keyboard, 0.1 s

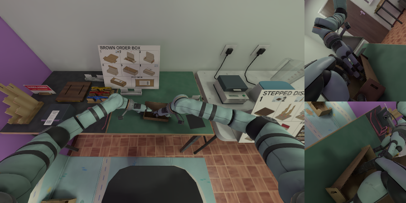R 69 591 317, 14 97 19, -98 12 13, 80, tips 14 -8 104, 17 79 106, 5 91 104. L -30 578 330, 43 90 9, -90 42 12, 28, tips 13 -11 90, 13 -67 91, 5 -37 63. Base. Head 0 45. Camera 1340, 0 81 59, 100 0 0

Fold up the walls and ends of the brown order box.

R> x1
